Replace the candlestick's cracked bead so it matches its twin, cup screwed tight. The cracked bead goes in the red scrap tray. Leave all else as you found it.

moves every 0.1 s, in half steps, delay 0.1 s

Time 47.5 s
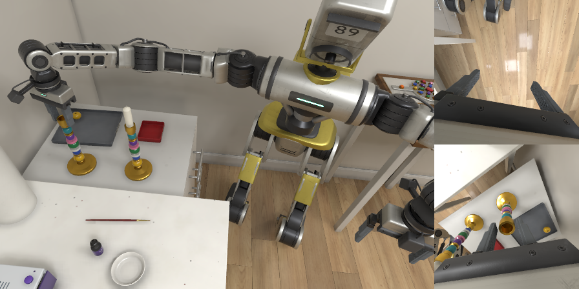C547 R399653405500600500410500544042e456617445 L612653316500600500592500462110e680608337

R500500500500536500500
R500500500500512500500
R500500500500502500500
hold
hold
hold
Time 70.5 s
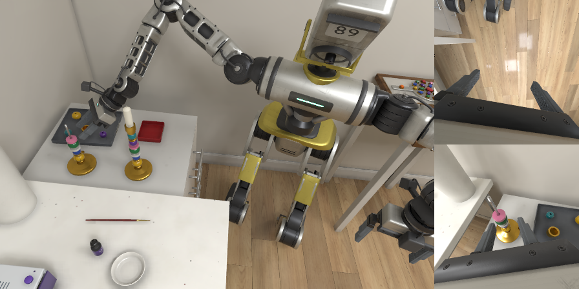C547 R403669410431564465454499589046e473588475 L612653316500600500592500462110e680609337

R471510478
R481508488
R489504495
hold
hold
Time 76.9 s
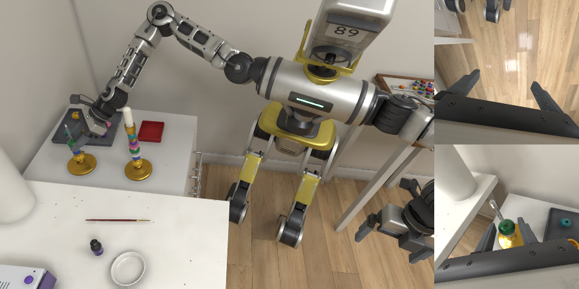C547 R397677404434564462450500586046e467599473 L612653316500600500592500462110e680609337

R500500500500500500476
R500500500
hold
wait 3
R500490500
R500478500
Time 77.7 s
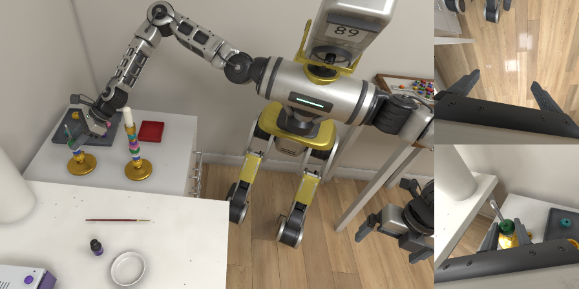C547 R397677404434564462450500586032e467599473 L612653316500600500592500462110e680609337

R500458500
R499442502
R499426502e520450502
R499420502
R499422502
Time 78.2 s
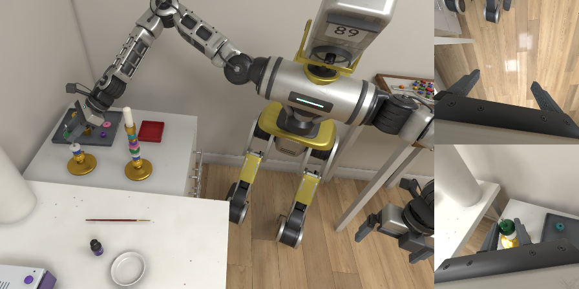C547 R397665404434564462450500586032e471590474 L612653316500600500592500462110e680609337

R500430500
R503448503
R510470507
R524504516500496500500
R537534524500494500500
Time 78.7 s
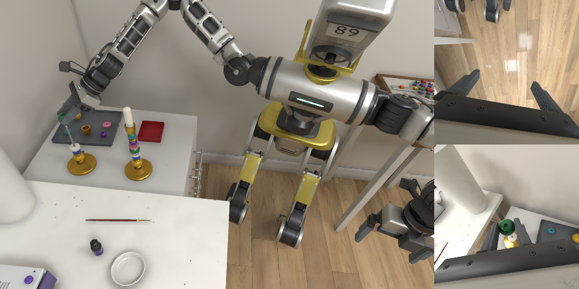C547 R398649405434564462450499586032e477576471 L612653316500600500592500462110e680609337

R542562528500494500500
R544580528500494500500
R537592522500492500500
R531596516500492500500
R523598513500494500500e490578524
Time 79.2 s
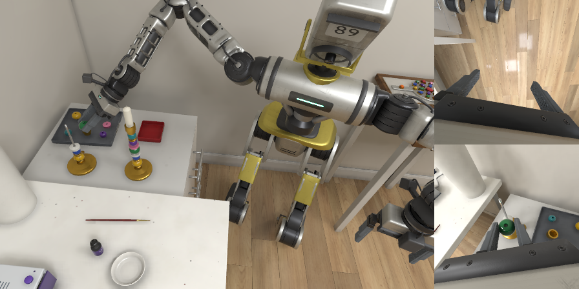C547 R409666412436564458445500583032e478589484 L612653316500600500592500462110e680609337

R521598513500494500500e490578518
R519598512501494498500e492572512
R518596510501494498500e491566503
R512582508
R507564504
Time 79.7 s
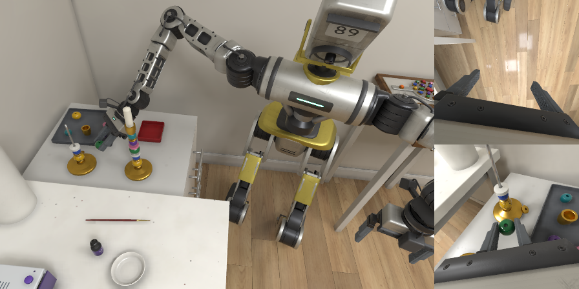C547 R414691415439564454440500580032e476609488 L612653316500600500592500462110e680609337

R503542503
R502526501
R499512502
R500504500500498500500
hold
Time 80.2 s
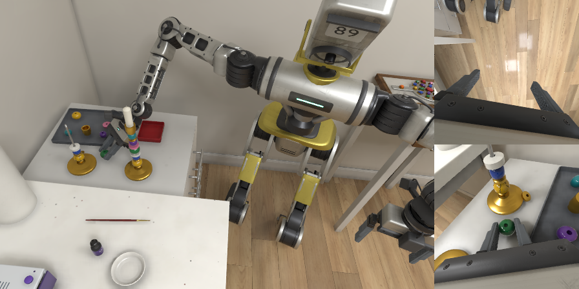C547 R415702415439564454440500580032e474616486 L612653316500600500592500462110e680609337

hold
R500500500500500500514
hold
hold
hold
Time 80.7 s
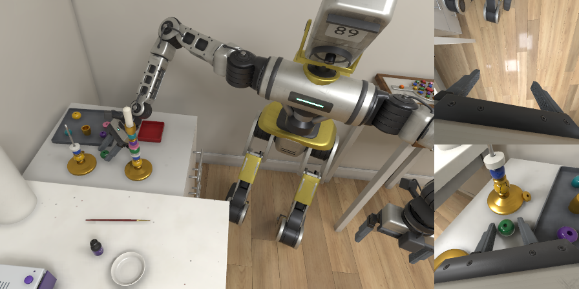C547 R415702415439564453439500579046e474616486 L612653316500600500592500462110e680609337

R500498500
R500484500
R498466499500502500500
R485442493500506500500
R470422482502510501500
R456414472502514501500e491454482
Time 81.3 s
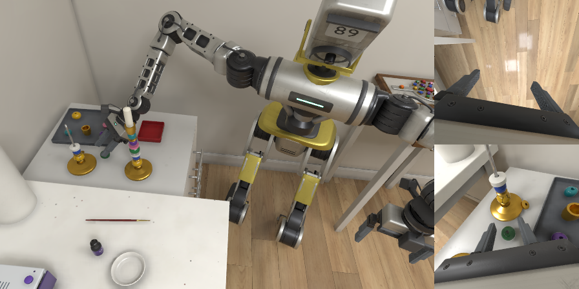C547 R413693414438564455441500581046e474611486 L612653316500600500592500462110e680609337

R450422466500516500500
R446450464498512499500
R447482467
R458500474499504502500
R474504483499502502500
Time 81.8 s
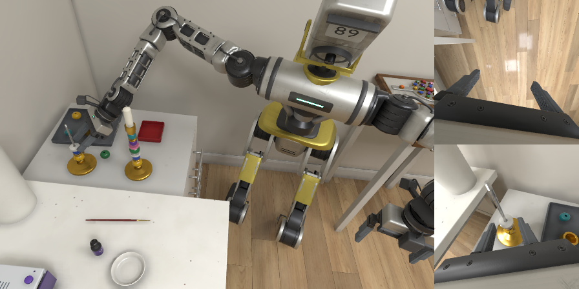C547 R401680407434565461449500586046e470605479 L612653316500600500592500462110e680609337

R488502492
hold
hold
hold
R502500501500500500473
hold
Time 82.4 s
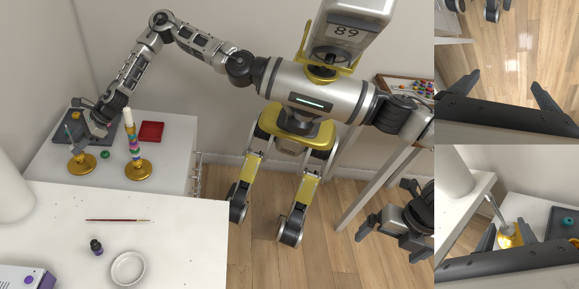C547 R397680404434564462450500586043e468607477 L612653316500600500592500462110e680609337

hold
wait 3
R500490500
R500476500
R500452500
R498430499
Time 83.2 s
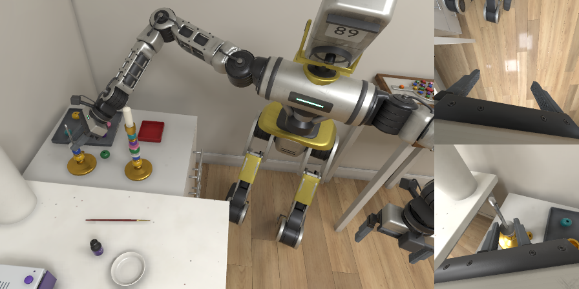C547 R398678404434564462450500586030e468606477 L612653316500600500592500462110e680609337

R500416500e520464517
R500412500e520468517
R500414500e519472514
R499424502
R498448508500502500500
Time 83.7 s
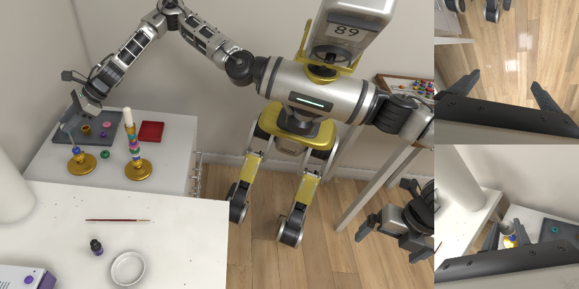C547 R397657404434564462450500586030e473597481 L612653316500600500592500462110e680609337

R495474517500504500500
R492504533500506500500
R488528551500510500500
R486544565500512500500
R486552573500514500500
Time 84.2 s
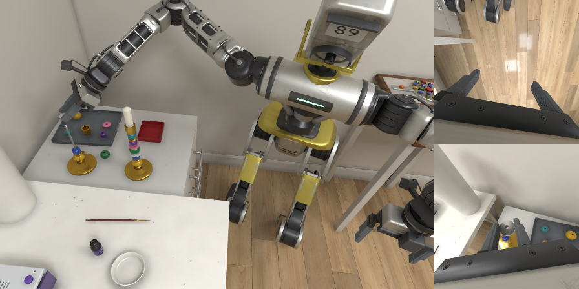C547 R396654413431564466455500589030e476594484 L612653316500600500592500462110e680609337

R484556579500514500500
R484556579500514500500e509520518
R485556577500514500500e505528516
R485558575500514500500e505530516
R486562573500514500500e502534513
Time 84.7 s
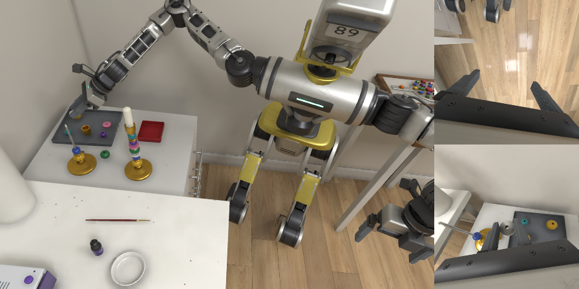C547 R391668433428564474466500594030e479597488 L612653316500600500592500462110e680609337

R486564571500514500500e499538510
R487566567500512500500e501540511
R489570563500512500500e498548508
R490574553500510500500e496556505
R491574541501508498500e497558503
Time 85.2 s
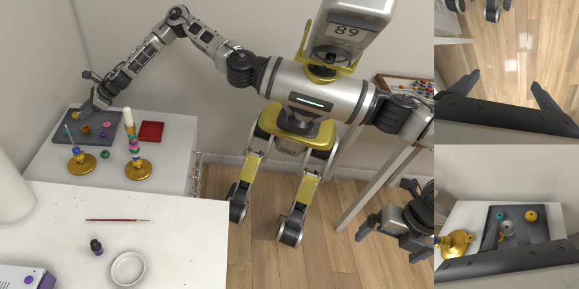C547 R388686451425564483478500597030e479608491 L612653316500600500592500462110e680609337

R496566526e496552499 Le500500500
R498552512502502501500e495542494
R499534502e495526494
R500522500e499520497
R502512501
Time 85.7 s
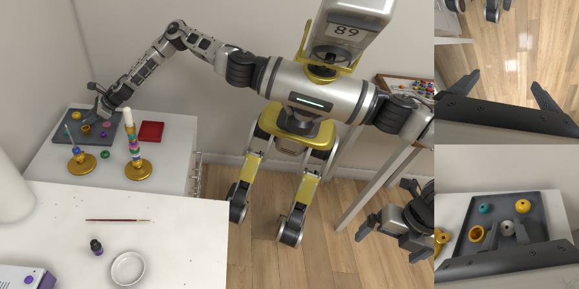C547 R387700456425564485480500598030e478620491 L612653316500600500592500462110e680609337

hold
hold
hold
R500500500500500500516
hold
hold
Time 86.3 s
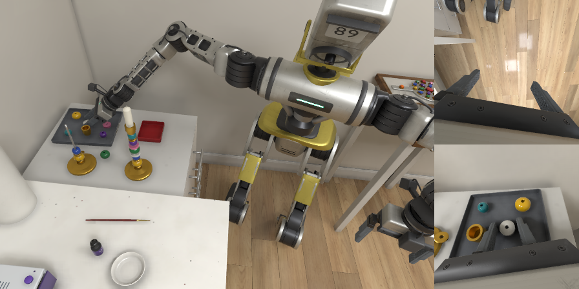C547 R387701456425564485480500598046e479622491 L612653316500600500592500462110e680609337

hold
R500494500
R500480500
R510474503
R525478508500498500500
R541484502500494500500
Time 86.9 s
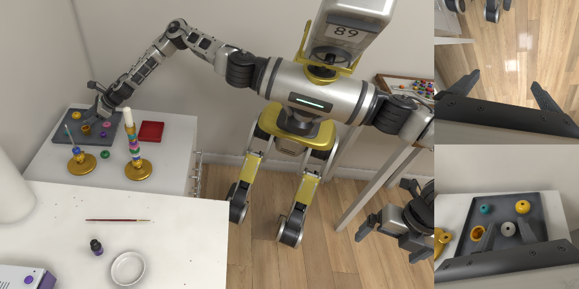C547 R388698456425564485480500598046e479619492 L612653316500600500592500462110e680609337

R555484486500490500500
R557480457500486500500
R548472427500482500500
R535470406501480498500e492482493
R528472398499480497500e481486486
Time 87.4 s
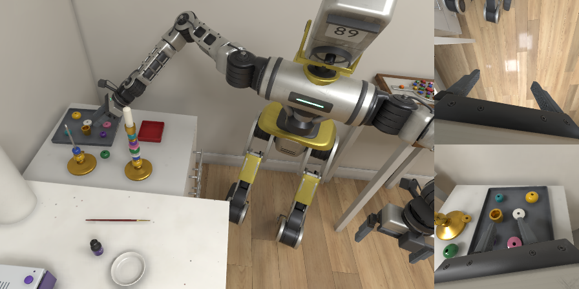C547 R399693451426564479472499596046e486614497 L612653316500600500592500462110e680609337

R521474393498480499500
R514478393500482500500
R504484394500484500500
R493490395500486500500
R482498411500490500500e453516448
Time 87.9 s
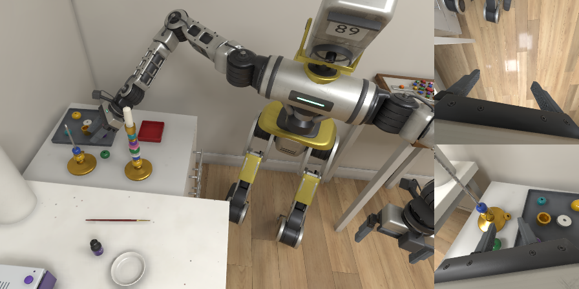C547 R405686421432564465455500589046e477611490 L612653316500600500592500462110e680609337

R468508436500494500500
R464510460
R473510479
R484506491
hold
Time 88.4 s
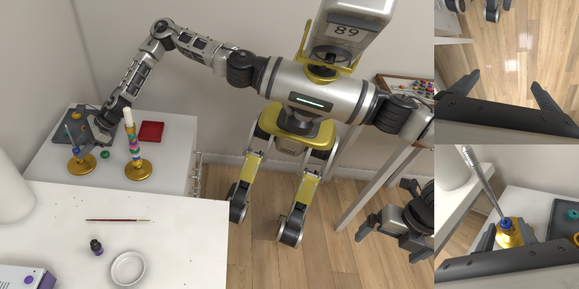C547 R398687405434565462450500587046e468614478 L612653316500600500592500462110e680609337

hold
R500500500
R500500500
R500500500500500500467
hold
hold
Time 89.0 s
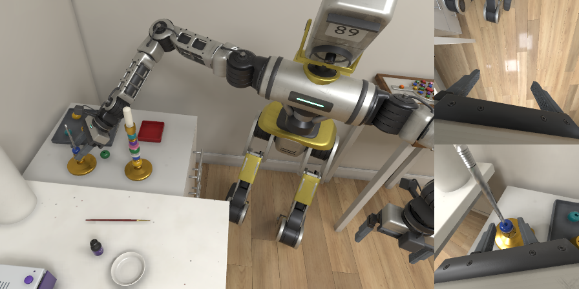C547 R397688404434564462450500587041e467615477 L612653316500600500592500462110e680609337

hold
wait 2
R500490500
R500478500
R500456500
R500438500
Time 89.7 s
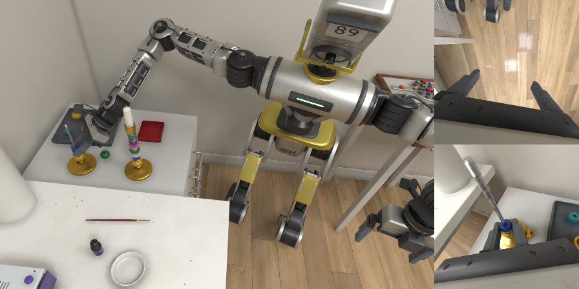C547 R397685404434564462450500587025e468614478 L612653316500600500592500462110e680609337

R500422500
R500414500e518486522
R500412500e518490522
R500412500
R500420500
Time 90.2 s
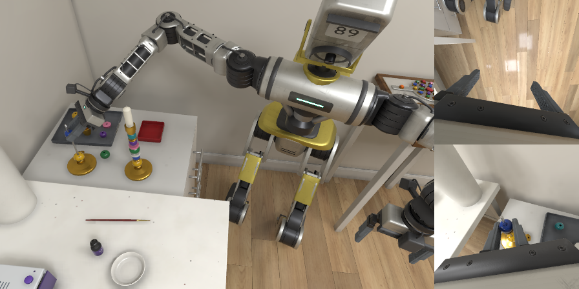C547 R398665404434565462450500587025e472610483 L612653316500600500592500462110e680609337

R500430500
R503452503
R511476505500498500500
R524508510500496500500
R535534515500496500500
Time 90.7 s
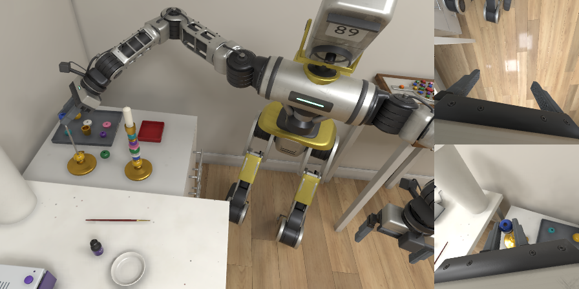C547 R399650405434565462450500586025e475607486 L612653316500600500592500462110e680609337

R543554522499496502500e528502530
R551566524500494500500e527506527
R553572525498492499500e529506528
R551574524500492500500e526512525
R549576524501494498500e523524522
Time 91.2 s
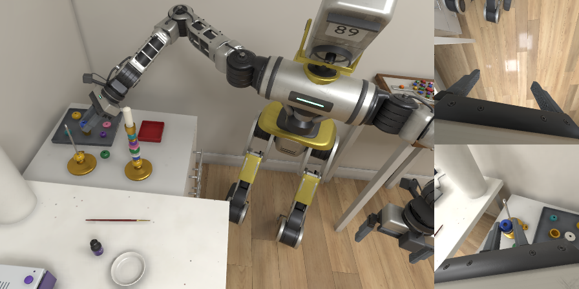C547 R410664411436564458445500584025e481607493 L612653316500600500592500462110e680609337

R548578521501494498500
R546580521
R544580520500496500500
R536580518500494500500e521554513
R529580515e520558510
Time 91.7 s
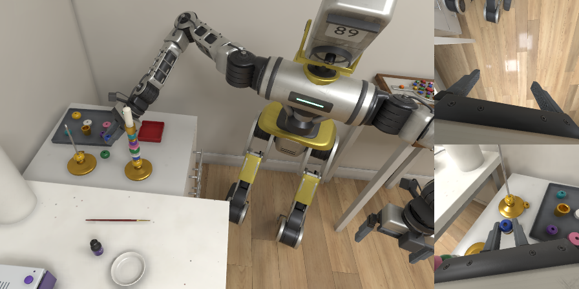C547 R423685416438564455441500581025e487616498 L612653316500600500592500462110e680609337

R517568507e511550504
R508552502e505540497
R504534501
R501522503
hold
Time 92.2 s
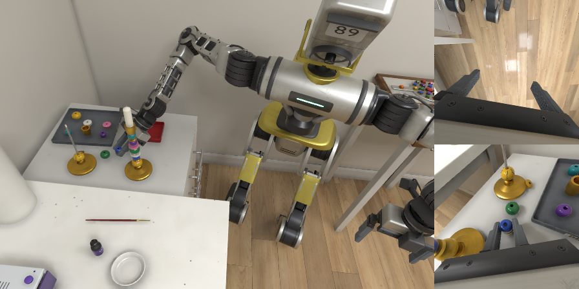C547 R427701418439564454440500580025e490629499 L612653316500600500592500462110e680609337

hold
R500502500
hold
R500502500500500500522
hold
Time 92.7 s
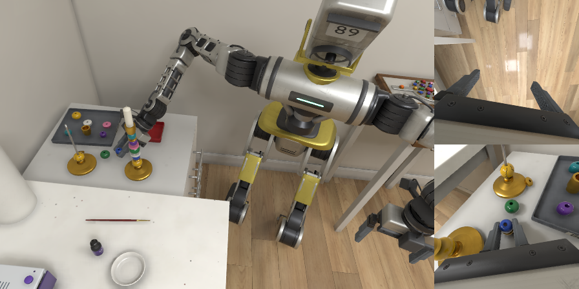C547 R427702418439564454440500580024e490630498 L612653316500600500592500462110e680609337

hold
hold
R500498500
R500486500
R498472499
R487460494
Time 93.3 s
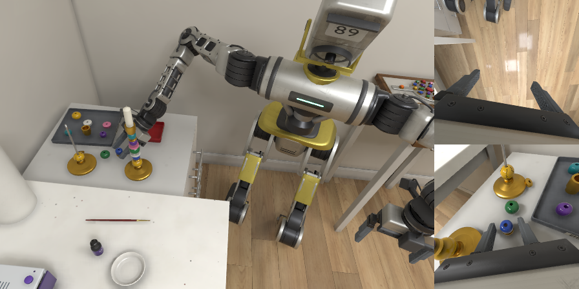C547 R427701418439564454440500580046e490629499 L612653316500600500592500462110e680609337

R471456487500504500500
R446466477500508500500
R424480468500512500500e445496456
R412490460500514500500e436502442
R411494458500514500500e439500439
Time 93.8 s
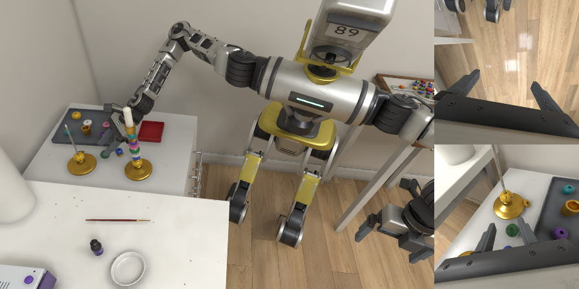C547 R414692413436564458445500584046e481622493 L612653316500600500592500462110e680609337

R425502464
R442510471499504502500
R464512482
R478508489e479488473
R491504495e488490484
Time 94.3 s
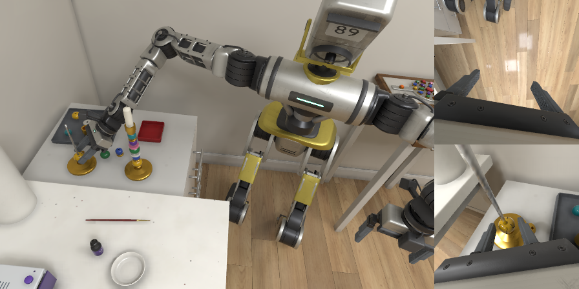C547 R398693405434564461450500587046e469622479 L612653316500600500592500462110e680609337

hold
hold
hold
R500500500500500500475
hold
hold
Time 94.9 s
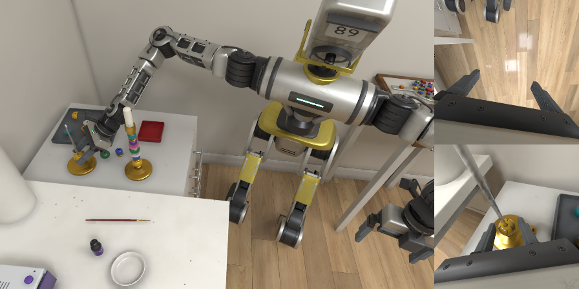C547 R397694404433564462450500587038e467620477 L612653316500600500592500462110e680609337

hold
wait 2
R500488500
R500472500
R502446501
R500424500
